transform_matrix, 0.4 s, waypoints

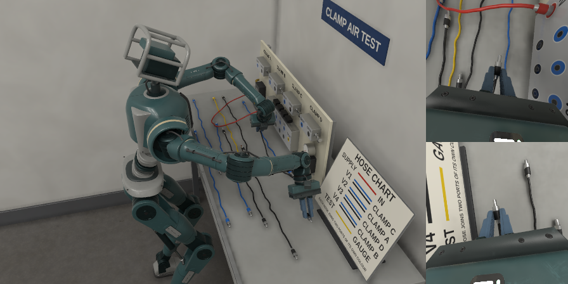R 506 -472 70, 2 -49 -87, -100 -5 0, 14. L 511 117 81, 5 51 -86, 100 -10 0, 14. Base. Camera -64 -1524 1228, 17 80 -58, 97 -23 -4
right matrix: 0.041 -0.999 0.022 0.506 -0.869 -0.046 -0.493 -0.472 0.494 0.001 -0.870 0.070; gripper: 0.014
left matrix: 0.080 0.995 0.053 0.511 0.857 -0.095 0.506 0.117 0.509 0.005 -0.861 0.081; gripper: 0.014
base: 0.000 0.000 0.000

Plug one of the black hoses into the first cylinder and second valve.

right matrix: 0.288 -0.944 0.162 0.505 -0.816 -0.330 -0.474 -0.352 0.501 0.004 -0.865 0.143; gripper: 0.000
left matrix: 0.312 0.931 0.187 0.508 0.798 -0.364 0.480 0.165 0.515 0.000 -0.857 0.221; gripper: 0.000
